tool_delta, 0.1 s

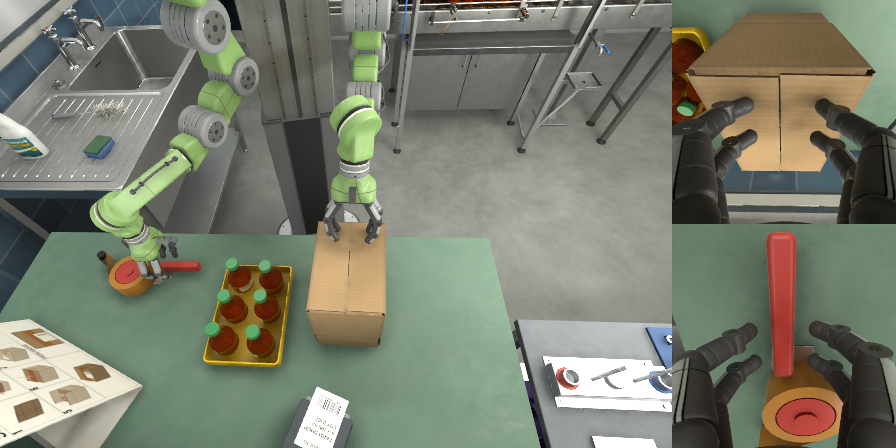R -535 849 474, 0 100 0, 1 0 -100, 48, tips 18 -32 147, 18 32 147, -18 32 147, -18 -32 147. L 7 644 431, -4 94 -34, 100 1 -10, 57, tips 18 37 147, 18 -36 147, -18 -35 147, -18 36 147. Base. Camera 897, -4 82 58, 100 5 0

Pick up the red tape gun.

R501501509500500500501i500500500m500500500r500500500 L503500509499500500499t500498500i500499502m500500500r500500500 B500500500
